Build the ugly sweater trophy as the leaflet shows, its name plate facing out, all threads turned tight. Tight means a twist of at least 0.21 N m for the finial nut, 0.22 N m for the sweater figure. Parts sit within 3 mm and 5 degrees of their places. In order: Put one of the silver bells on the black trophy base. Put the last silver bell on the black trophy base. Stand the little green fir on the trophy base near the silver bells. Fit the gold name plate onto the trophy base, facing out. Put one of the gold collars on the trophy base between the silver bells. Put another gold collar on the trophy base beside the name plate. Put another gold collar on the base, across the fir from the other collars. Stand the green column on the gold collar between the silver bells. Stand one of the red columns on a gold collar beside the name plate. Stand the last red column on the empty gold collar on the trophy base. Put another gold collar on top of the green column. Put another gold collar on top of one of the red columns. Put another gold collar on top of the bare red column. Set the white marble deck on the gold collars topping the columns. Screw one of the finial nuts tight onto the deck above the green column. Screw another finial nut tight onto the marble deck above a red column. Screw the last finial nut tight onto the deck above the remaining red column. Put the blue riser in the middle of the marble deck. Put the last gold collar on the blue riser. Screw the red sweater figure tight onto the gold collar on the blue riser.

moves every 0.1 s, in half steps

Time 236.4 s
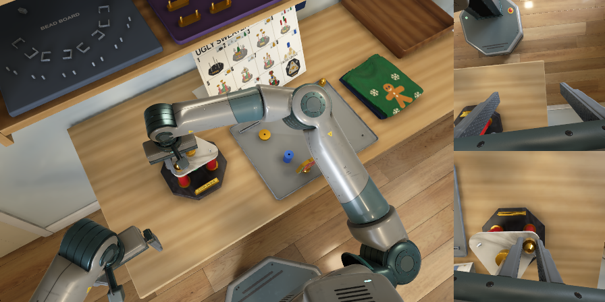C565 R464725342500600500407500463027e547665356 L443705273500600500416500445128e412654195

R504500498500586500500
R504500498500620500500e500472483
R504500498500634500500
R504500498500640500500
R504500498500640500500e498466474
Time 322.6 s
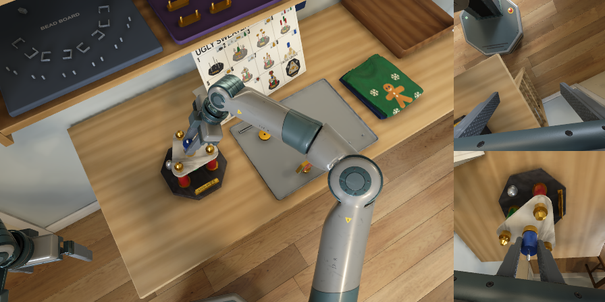C565 R470719356456589491520500402031e566659308 L399705273500600500402500481128e341654213

hold
hold
R501500498500500500521
hold
hold
hold
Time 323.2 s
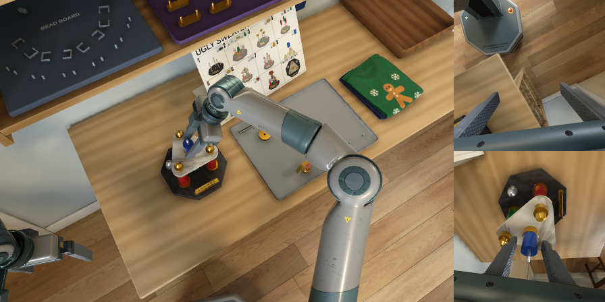C565 R470719356456589491520500402052e566659308 L399705274500600500402500481128e341654213

R514486500
R535470505
R563462515500504500500
R589470526500506500500
R604496539500508500500
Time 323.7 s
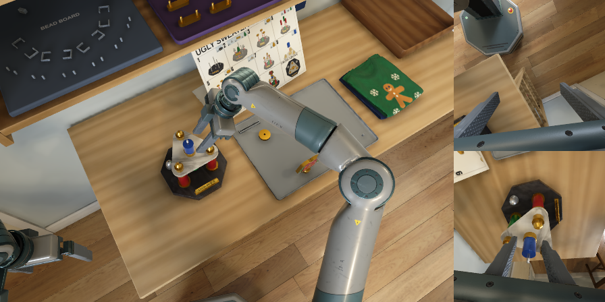C565 R480714359456589492518500402052e571659306 L399705273500600500402500481128e341654213

R608528552500508500500
R606554555500508500500e551538504
R602568557500508500500
R602568557500510500500
R603568558500510500500
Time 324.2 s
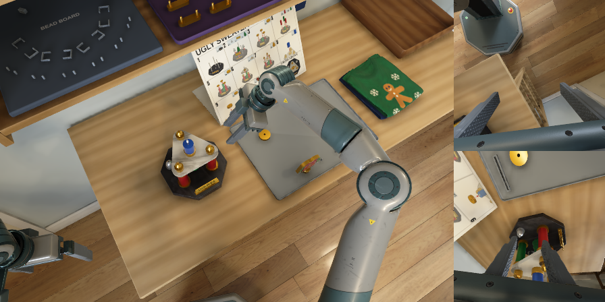C565 R502726372455589495512500401052e583666307 L399705274500600500402500481128e341654213

R602572557501510498500
R600574556501508498500
R597576554501508498500
R594578551500508500500
R584574544500508500500
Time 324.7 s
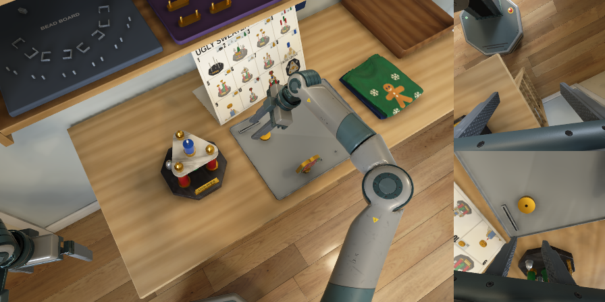C565 R523742384455589497506500400052e591678308 L399705274500600500402500481128e341654213

R568564536501508498500
R547546523
R525524510
hold
hold
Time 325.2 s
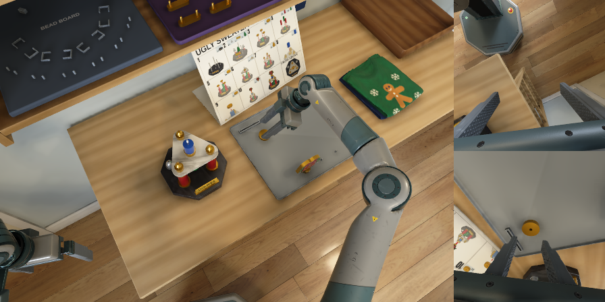C565 R531750388455589499503500400052e593684309 L399705273500600500402500481128e341654213

R500498497500500500500
hold
R500502497
R498524499
R498546499
R500554497
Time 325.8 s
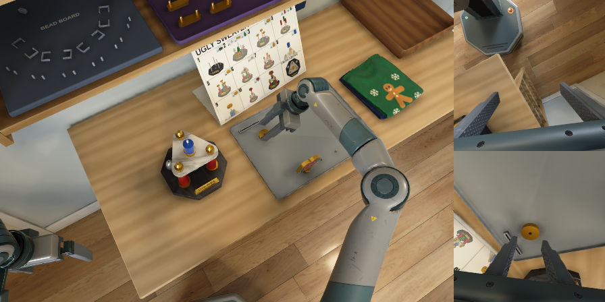C565 R531753388455589498503500400052e593686310 L399705273500600500402500481128e341654213

R501546498
R501528498
hold
hold
hold
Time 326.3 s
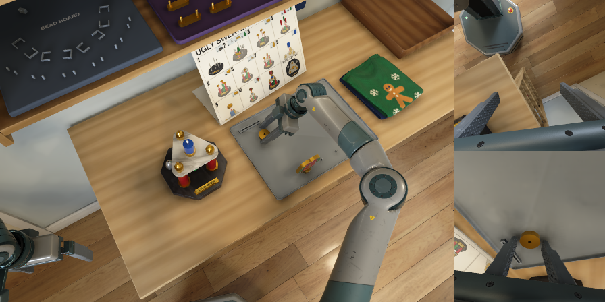C565 R531760388455589499503500400052e594689310 L399705274500600500402500481128e341654213

R500498497499500502460
R500498497499500502460
R500498497500500500462
hold
R501494498
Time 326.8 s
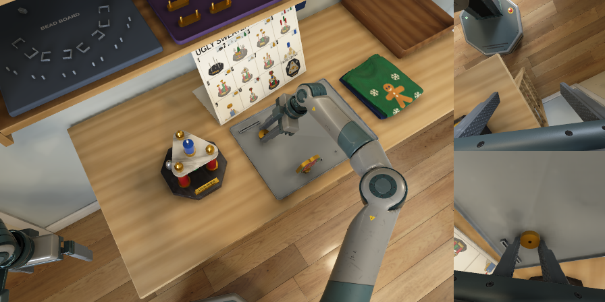C565 R531760388455589498503500400038e594689310 L399705274500600500402500481128e341654213

R501472498
R500442497e490472498
R495410497e485456494
R489390492
R469388481500500500500
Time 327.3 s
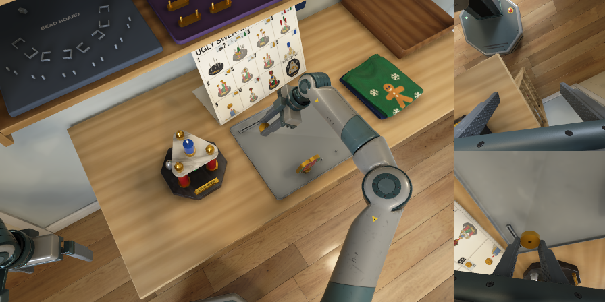C565 R530745387455589499503500400038e592682309 L399705273500600500402500481128e341654213

R446394469
R426406460
R413414453
R408420450
R406422449
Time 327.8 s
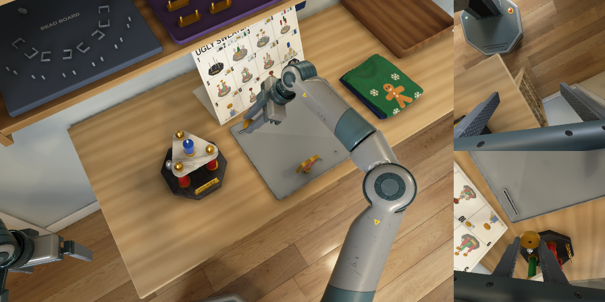C565 R513726379455589499503500400038e588670307 L399705274500600500402500481128e341654213

R406424449
R406424449
R408424450e450448491
R407424451
R404426449
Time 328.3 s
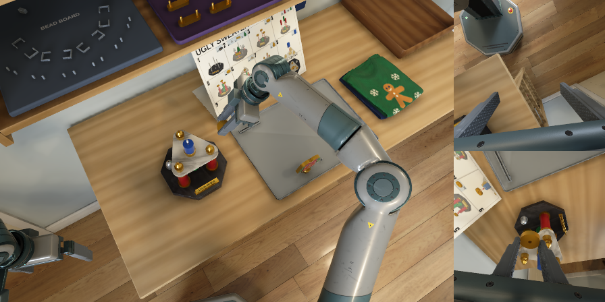C565 R493710369455589499503500400038e579659304 L399705274500600500402500481128e341654213

R402434448
R399450446
R402470445
R414494452
R433506463
